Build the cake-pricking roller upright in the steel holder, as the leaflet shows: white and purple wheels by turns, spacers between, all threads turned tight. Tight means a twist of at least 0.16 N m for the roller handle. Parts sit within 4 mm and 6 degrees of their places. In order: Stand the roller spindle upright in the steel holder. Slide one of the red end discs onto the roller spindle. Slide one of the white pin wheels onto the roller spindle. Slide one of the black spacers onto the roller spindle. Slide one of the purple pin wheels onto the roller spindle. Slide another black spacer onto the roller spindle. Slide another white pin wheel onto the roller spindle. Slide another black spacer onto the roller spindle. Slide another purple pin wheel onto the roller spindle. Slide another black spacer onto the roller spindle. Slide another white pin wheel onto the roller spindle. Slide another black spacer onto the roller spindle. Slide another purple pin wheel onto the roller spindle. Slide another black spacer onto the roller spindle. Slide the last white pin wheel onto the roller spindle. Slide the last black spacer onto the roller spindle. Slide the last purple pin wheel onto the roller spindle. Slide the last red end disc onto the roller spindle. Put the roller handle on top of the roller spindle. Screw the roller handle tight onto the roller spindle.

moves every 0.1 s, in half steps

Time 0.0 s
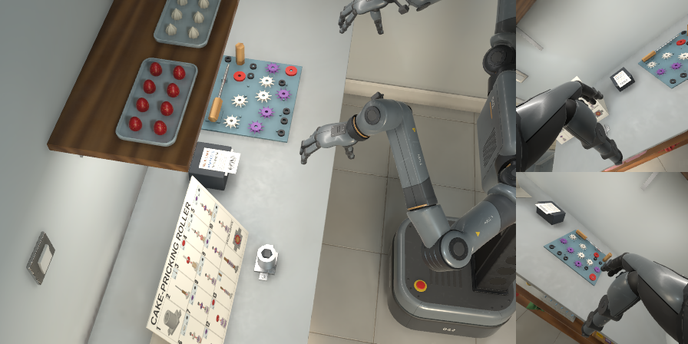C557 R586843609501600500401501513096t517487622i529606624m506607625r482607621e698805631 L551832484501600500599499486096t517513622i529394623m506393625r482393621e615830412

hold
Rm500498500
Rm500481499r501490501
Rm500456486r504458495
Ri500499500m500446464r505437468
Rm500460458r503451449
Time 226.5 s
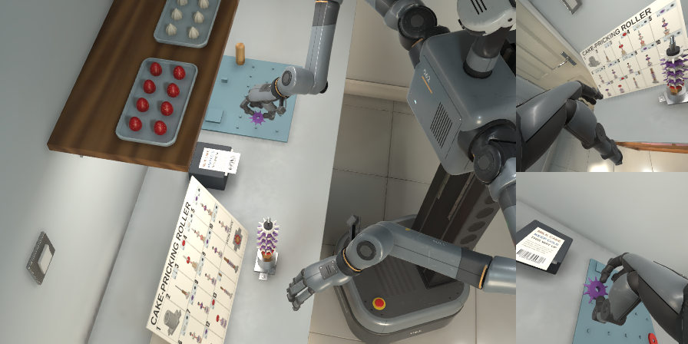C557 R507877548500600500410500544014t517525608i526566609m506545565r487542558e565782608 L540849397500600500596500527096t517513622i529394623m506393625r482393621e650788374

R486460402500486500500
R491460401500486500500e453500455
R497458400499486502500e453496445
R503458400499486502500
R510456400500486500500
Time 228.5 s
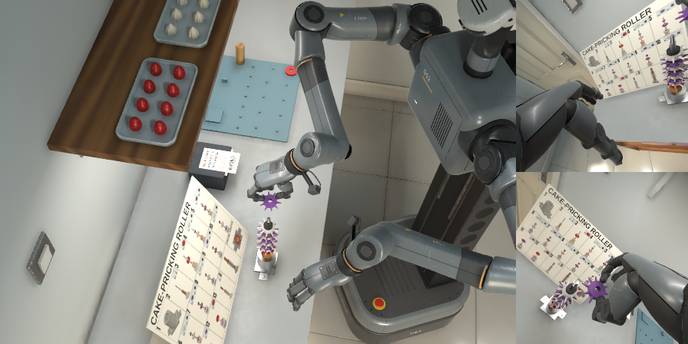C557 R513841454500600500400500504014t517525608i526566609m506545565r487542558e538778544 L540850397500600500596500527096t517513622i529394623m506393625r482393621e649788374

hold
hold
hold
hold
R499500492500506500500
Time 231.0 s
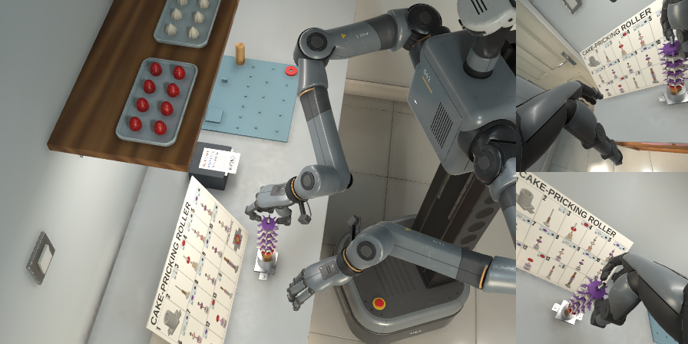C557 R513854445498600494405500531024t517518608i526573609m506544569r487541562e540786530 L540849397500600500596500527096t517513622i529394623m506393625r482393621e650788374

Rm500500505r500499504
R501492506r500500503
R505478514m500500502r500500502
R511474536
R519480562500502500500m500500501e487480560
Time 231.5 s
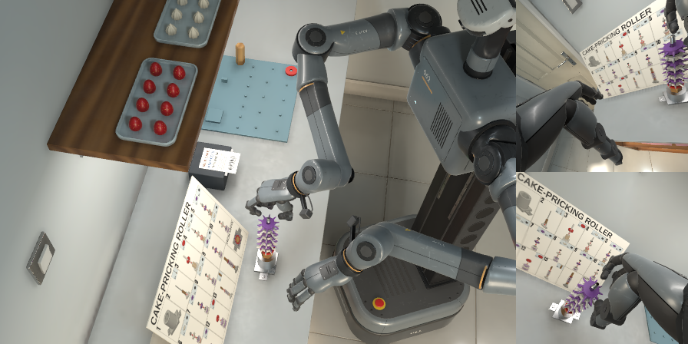C557 R514850448497600494405500531025t517518608i527575609m506544574r487540567e539785534 L540850396500600500596500527096t517513622i529394623m506393625r482393621e650788374

R518492583500504500500t500497500i500503500e487484578
R509504594500506500500e492488581
R501516603501510498500
R492524604501512498500
R487528605501514498500
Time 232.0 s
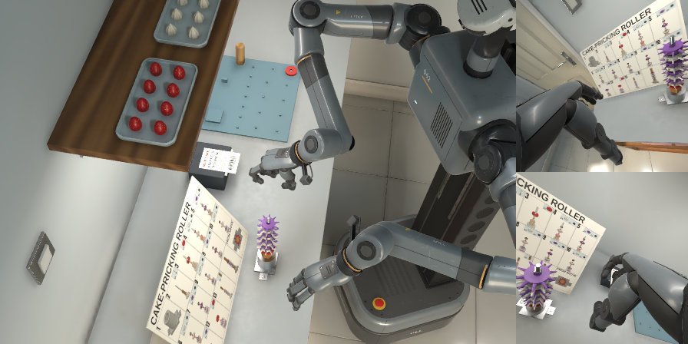C557 R516852474497600493407500537029t517515608i527578609m506544575r487540567e538783557 L540849397500600500596500527096t517513622i529394623m506393625r482393621e650788374

R485530606504514498500e512502581
R485530606503514500500e517494578
R485530604501514498500
R485530604501514498500
R485528606503514500500
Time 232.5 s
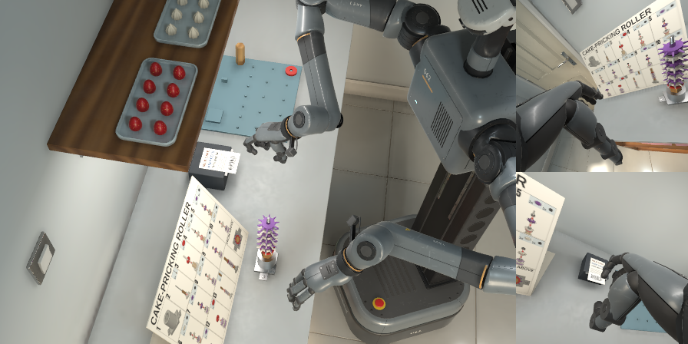C557 R512860502498600495413501549030t517515608i527578609m506544575r487540567e543783579 L540849397500600500596500527096t517513622i529394623m506393625r482393621e649788374

R487528605503514500500e535492571
R487528605501514498500
R485528604501514498500
R485528606503514500500
R487528605503514500500
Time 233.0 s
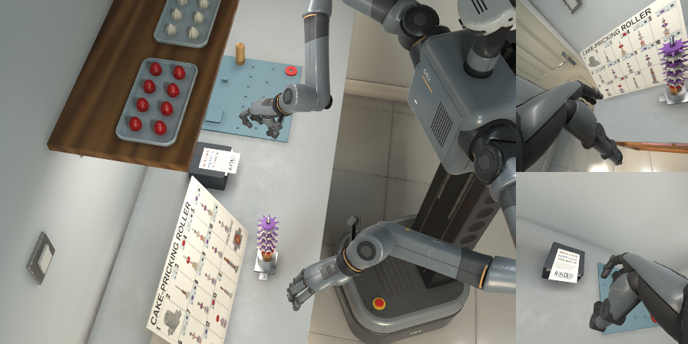C557 R508868531498600496420501560030t517515608i527578609m506544575r487540567e554782597 L540849397500600500596500527096t517513622i529394623m506393625r482393621e649788374

R491528606501514498500e547492550
R497528605500514500500e548486546
R502528604502514501500e549486544
R511528606503514500500e550488540
R518528606501514498500
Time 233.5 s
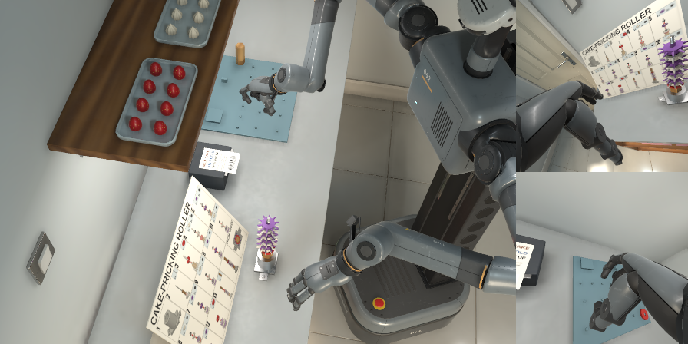C557 R508875560498600498428500570030t517515608i527578609m506544575r487540567e567779610 L540849397500600500596500527096t517513622i529394623m506393625r482393621e649788374

R526526602500514500500
R532528601500514500500
R540526597503512500500
R545526596503512500500
R548524593500512500500
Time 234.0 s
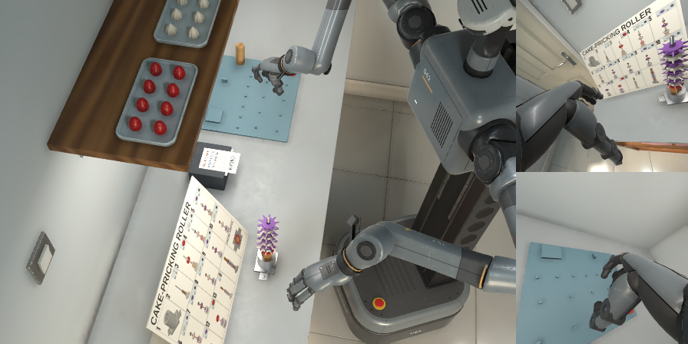C557 R517883587499600499438500578030t517515608i527578609m506544575r487540567e582776617 L540849397500600500596500527096t517513622i529394623m506393625r482393621e649788374

R551524593501512498500
R553524592501512498500
R552524591500512500500
R553526592500512500500
R552524591501512498500
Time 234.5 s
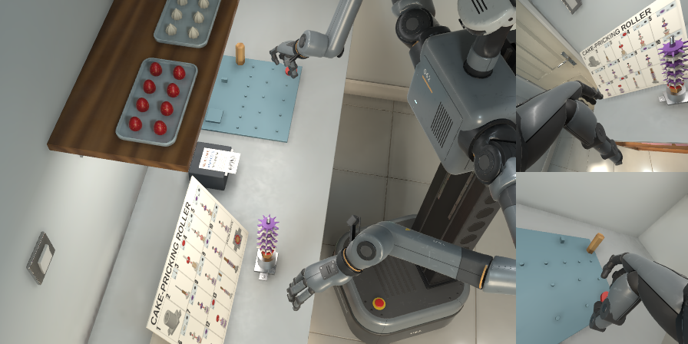C557 R531889612499600499447500585030t517515608i527578609m506544575r487540567e593770620 L540849397500600500596500527096t517513622i529394623m506393625r482393621e649788374

R546532582503510500500
R538548566502508501500
R525556541500506500500
R508550519
R500534503
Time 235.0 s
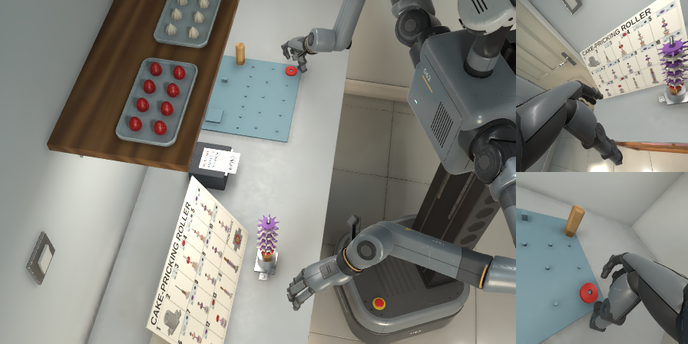C557 R540901627499600500452500588030t517515608i527578609m506544575r487540567e591774621 L540849397500600500596500527096t517513622i529394623m506393625r482393621e649788374

R500516497
hold
hold
hold
R494512501
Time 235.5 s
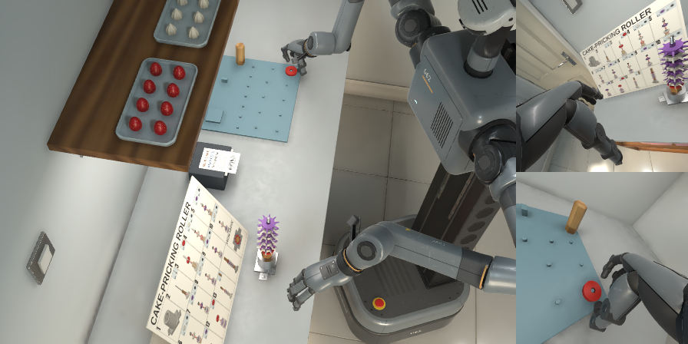C557 R540903627499600500452500588030t517515608i527578609m506544575r487540567e590776620 L540849397500600500596500527096t517513622i529394623m506393625r482393621e649788374

R492526501
R494532501
R497528500t501503500i500498500
R500516500t501505500i500496500
R500506500i499496500
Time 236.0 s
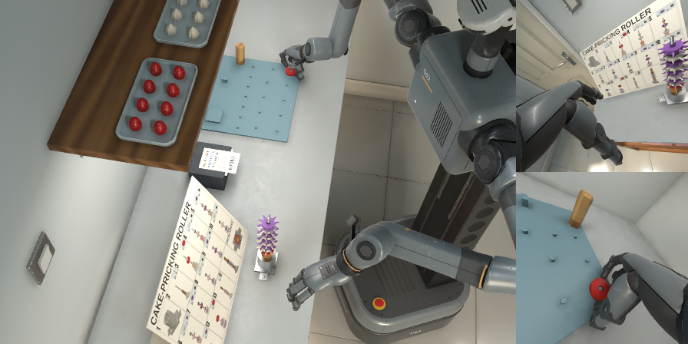C557 R539910627500600500452500588026t517517608i527576609m506544575r487540567e585781620 L540849397500600500596500527096t517513622i529394623m506393625r482393621e649788374

Rt500504500i500495500
Rt500499500i500497500
Rt500500499i500498499r500500499
Rt500503499i500496498m500500497r500500497
hold
Rt500505499i499496499m500500497r500500497
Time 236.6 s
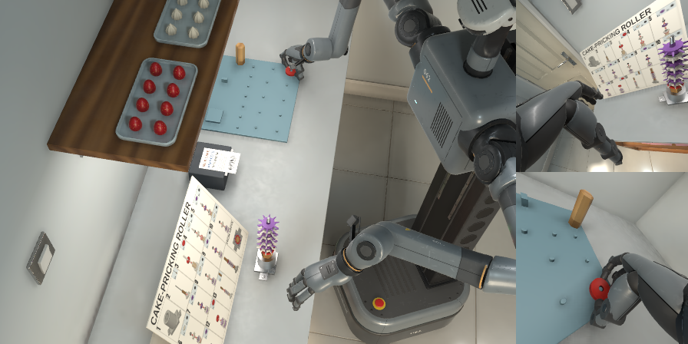C557 R539910627500600500452500588023t517519607i526572609m506544572r487540564e585781620 L540849397500600500596500527096t517513622i529394623m506393625r482393621e649788374

Rm500500497r500500497
Rm500500497r500500497
R500498500t501502500i500498500m500500497r500500497
R500488500m500500497r500501498
R501474498m500500499
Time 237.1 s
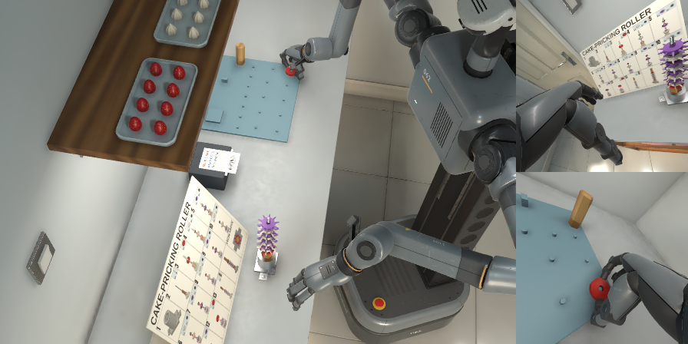C557 R539909627500600500452500588023t517520608i526573609m506544568r487541560e586780620 L540849397500600500596500527096t517513622i529394623m506393625r482393621e649788374

R500454497r500501501
R496440489500498500500
R480440463500494500500
R463448432500490500500
R453460413501488498500
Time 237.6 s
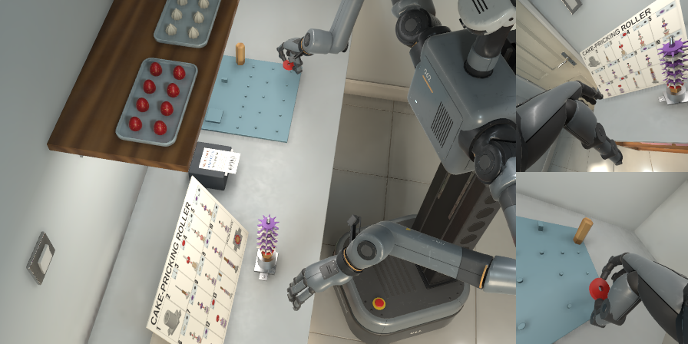C557 R535895619499600500449500586023t518519608i526573609m506544568r487542561e592772620 L540849397499600500596500527096t517513622i529394623m506393625r482393621e649788374

R449468407501486498500
R449470407500486500500
R451470409500486500500
R451468406500486500500
R451468406500486500500
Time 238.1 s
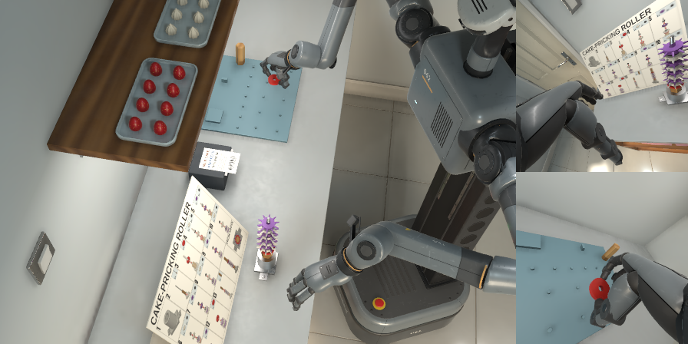C557 R521887594500600500438500579023t518519608i526573609m506544568r487542561e584776619 L540849397500600500596500527096t517513622i529394623m506393625r482393621e649788374

R452470407500484500500e453514480
R456468405498484499500
R461466401500484500500
R470466400500486500500
R477466398499484502500
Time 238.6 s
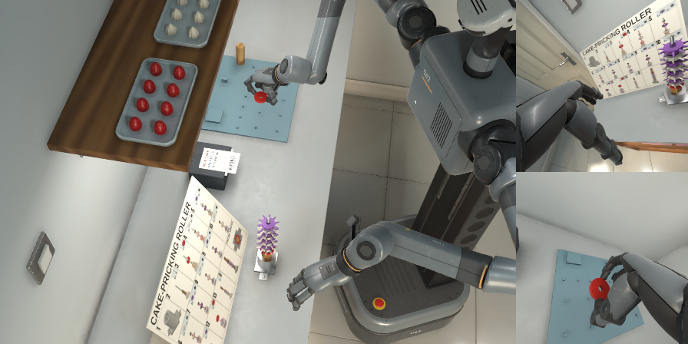C557 R510878568500600500428500569023t518519608i526573609m506544568r487542561e572779613 L540849397500600500596500527096t517513622i529394623m506393625r482393621e650788374

R482466397499484502500
R489466394500484500500
R495464394500484500500e448504456
R502466397500484500500
R508464396500484500500
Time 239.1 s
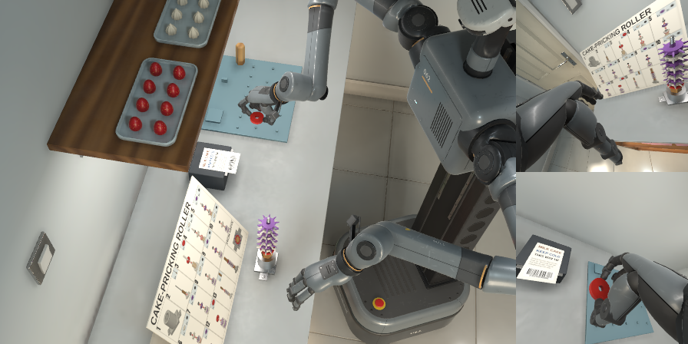C557 R507868539499600500418499557023t518519608i526573609m506544568r487542561e558782602 L540849397500600500596500527096t517513622i529394623m506393625r482393621e649788374

R511466396498484499500
R511464396498484499500
R512464394500484500500e455498437
R512464394500482500500e458496429
R512466397500482500500e463496432
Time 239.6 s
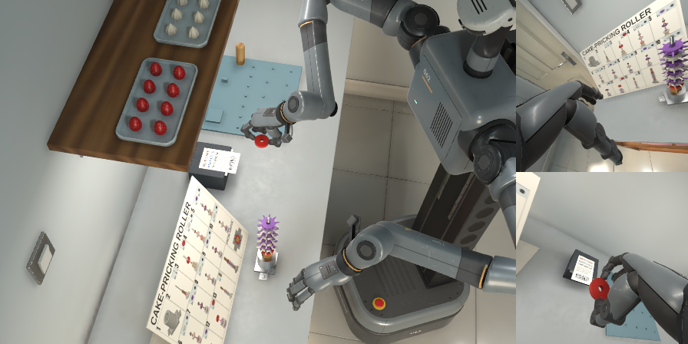C557 R510859511500600500410500544023t518519608i526573609m506544568r487542561e546783586 L540849397500600500596500527096t517513622i529394623m506393625r482393621e649788374

R512466397500484500500e467498428
R511464396497484500500e471496421
R512464397498484499500e476494425
R512462397500484500500e481492416
R512466397500484500500i500497499e485492419
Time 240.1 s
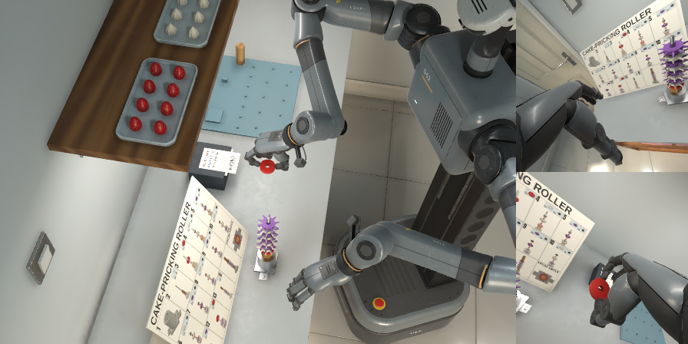C557 R513849482500600500405500530023t518519608i526573609m506544568r487542561e539781564 L540849397500600500596500527096t517513622i529394623m506393625r482393621e649788374

R511466398499484502500e491492421
R511466401497484500500t500503499i500496498r500500499e497492420
R506474412498488499500i500497499
R501486426500492500500i500497499m500500499
R496496442i500496499r500500499
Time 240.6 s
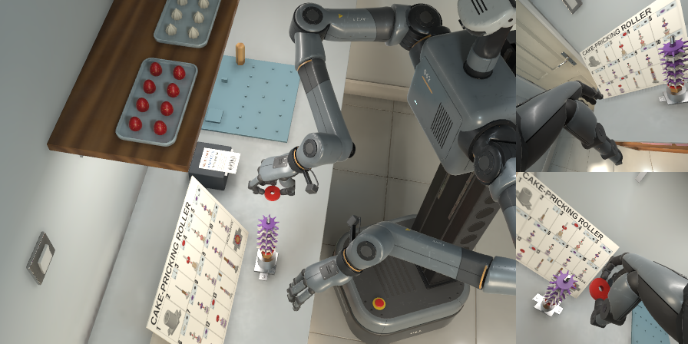C557 R515842457500600500402500518022t517520607i526572609m506544568r487542560e538780544 L540849397500600500596500527096t517513622i529394623m506393625r482393621e649788374

R493500455t501504500m500500498
R495502476i500495499m500500498r500501498
Rt501503499i500497499
Rt500502499m500500501r500500501
Rm500500502r500499502
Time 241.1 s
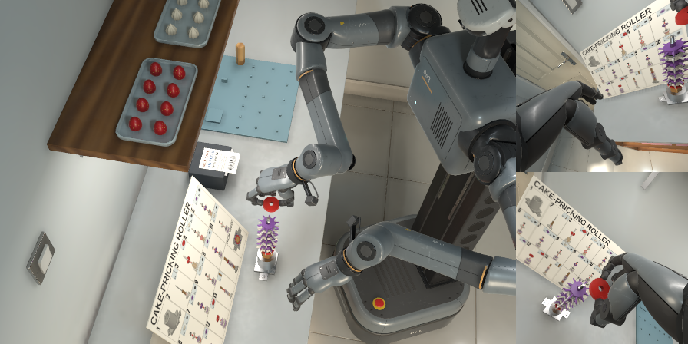C557 R514842451500600500402500518022t517520608i526572609m506544566r487542558e539781538 L540849397500600500596500527096t517513622i529394623m506393625r482393621e650788374

Rm500500502
Rm500500502r500499501
R499500492
R497502478498500499500
R496506469497500498500
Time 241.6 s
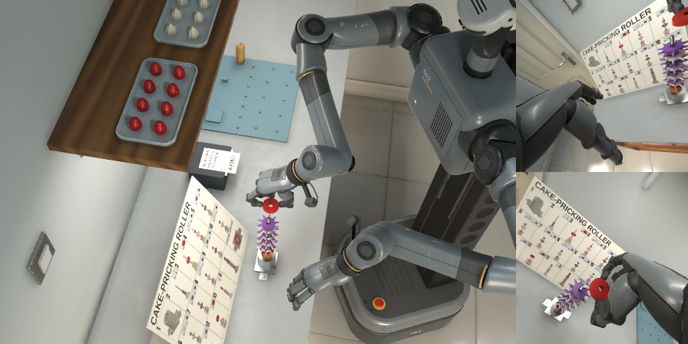C557 R514843449500600499402500518022t517520608i526572609m506544568r487541560e539782536 L540849397500600500596500527096t517513622i529394623m506393625r482393621e649788374

R494512471496500499500
R496516479
R497522490
R498526499e501508496
R500526503e500506500
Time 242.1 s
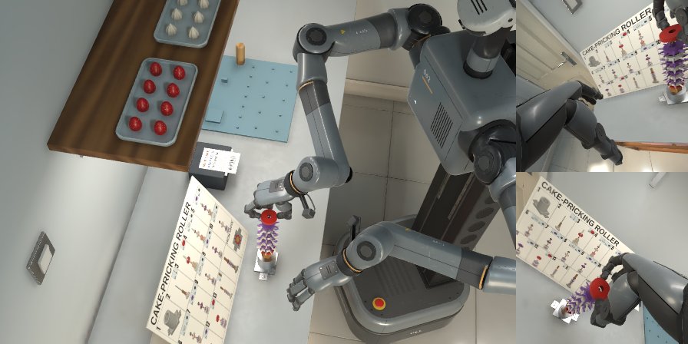C557 R513848444501600498402501518022t517520608i526572609m506544568r487541560e540785532 L540849397500600500596500527096t517513622i529394623m506393625r482393621e650788374

R502522501e498510499
R500522500e501510498
R500518500t500501500i500499500
R500514500t500500501i500499500
Rt500499500i500501500
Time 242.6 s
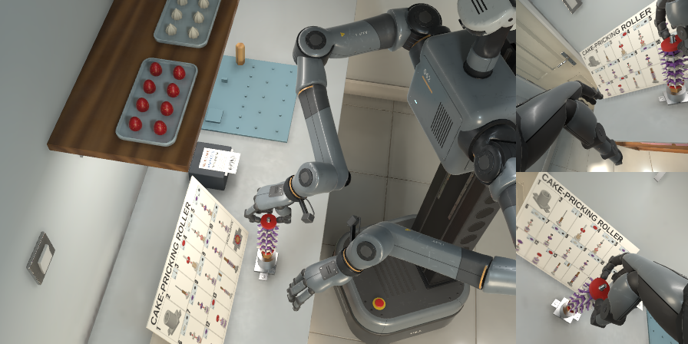C557 R513853444500600498402501518023t517519608i526573609m506544568r487541560e540787532 L540849397500600500596500527096t517513622i529394623m506393625r482393621e649788374

Rt500498500i500502500
Rt500498500i500502500
Rt500497500i500503500
Rt500497500i500503500m500500502r500500502
Rm500500504r500499504
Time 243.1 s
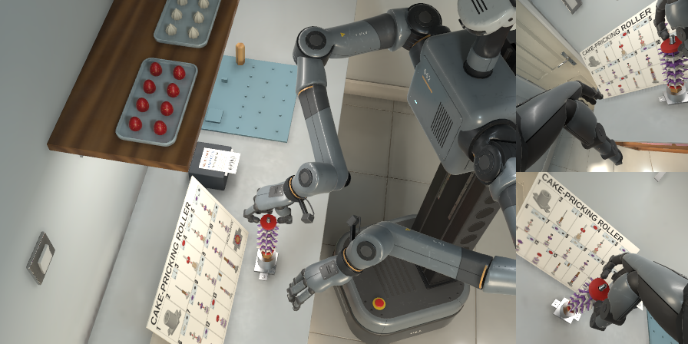C557 R513853444500600497402501518029t517516608i527577609m506544569r487541561e540787532 L540849397500600500596500527096t517513622i529394623m506393625r482393621e649788374

R502490501m500500505r500499505
R502472501
R503458512m500500502r500500502
R508454533m500500501r500500501
R508460546m500500501
